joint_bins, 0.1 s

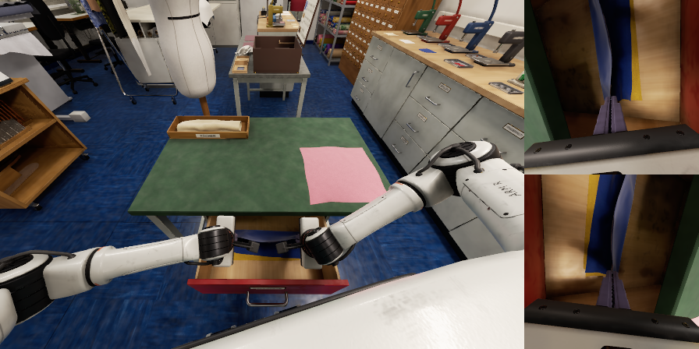R joints 69 43 -125 126 -158 75 32, 343 -207 670, 39 -11 -91, 88 -24 41, 2. L joints 53 23 -97 106 -153 74 169, 405 20 670, 39 -11 -92, -88 24 -40, 2. Torso joints 324. Base. Head -14 49. Camera 146 -19 1290, 64 -16 -75, -25 -97 0

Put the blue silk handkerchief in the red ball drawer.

128 128 129 126 134 125 125 0 129 127 129 126 137 129 125 0 128 128 128 128 128 128
